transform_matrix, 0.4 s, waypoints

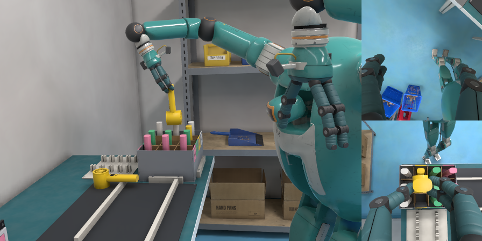R 364 -430 302, -41 26 -87, 47 88 4, 21, tips 0 -20 145, 12 20 147, -12 16 146. L 359 357 316, 0 0 -100, 0 -100 0, 126, tips 0 75 145, 12 -74 147, -12 -74 147. Base. Camera 785 900 497, -32 -92 -23, -94 34 -5
right matrix: -0.782 0.465 -0.415 0.364 0.390 0.884 0.256 -0.430 0.486 0.038 -0.873 0.302; gripper: 0.021; thumb: 0.000 -0.020 0.145; index: 0.012 0.020 0.147; middle: -0.012 0.016 0.146
left matrix: 1.000 0.000 0.001 0.359 0.000 -1.000 -0.002 0.357 0.001 0.002 -1.000 0.316; gripper: 0.126; thumb: 0.000 0.075 0.145; index: 0.012 -0.074 0.147; middle: -0.012 -0.074 0.147
base: 0.000 0.000 0.000

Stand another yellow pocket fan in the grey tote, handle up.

right matrix: -0.780 0.493 -0.385 0.366 0.433 0.870 0.237 -0.433 0.452 0.018 -0.892 0.269; gripper: 0.006; thumb: 0.000 -0.002 0.138; index: 0.012 0.001 0.140; middle: -0.012 0.005 0.142
